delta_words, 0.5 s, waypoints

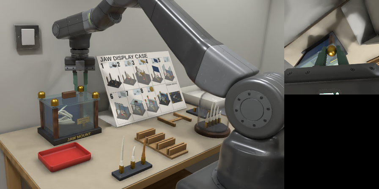R -229 285 1064, 0 100 0, 98 0 21, 24. Base. Camera 436, 1 27 96, 100 -4 0

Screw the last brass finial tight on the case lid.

R near 1 cw 63 close 24 B500500500
